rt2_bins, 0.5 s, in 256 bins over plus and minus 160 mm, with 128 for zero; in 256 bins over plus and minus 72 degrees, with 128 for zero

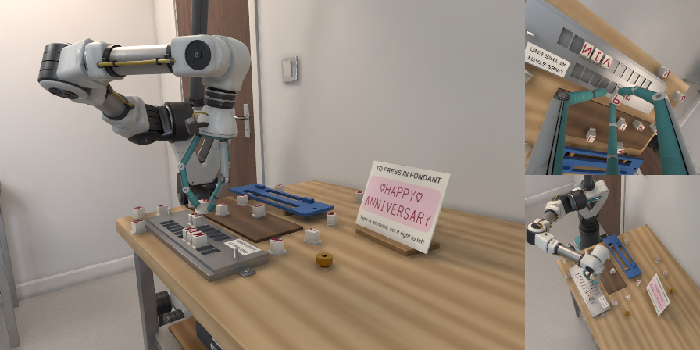R 608 -215 74, -21 -12 -97, -98 -2 21, 26, tips 0 -19 199, 17 9 200, -16 10 199. Camera 1302 -502 268, -84 52 -19, 53 85 -4

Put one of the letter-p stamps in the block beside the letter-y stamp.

0 130 127 115 128 128 128 221 128 128 128 127 128 127 128 128 128
